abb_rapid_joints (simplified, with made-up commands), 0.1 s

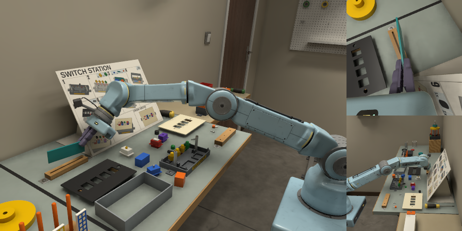R joints -22 65 12 31 12 64 96, 743 434 69, 20 70 -68, 98 -21 8, 3. Torso joints 405. Camera 125 903 437, 49 -80 -34, -84 -54 5
MoveAbsJ [-22.0,64.9,11.6,31.4,12.1,64.3,95.6], v10, fine, tool0;
g_MoveTo 2.7;
Set_torso [405.1];

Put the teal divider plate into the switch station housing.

MoveAbsJ [-20.7,62.1,12.4,36.2,13.1,62.7,94.7], v200, fine, tool0;
g_MoveTo 0.0;
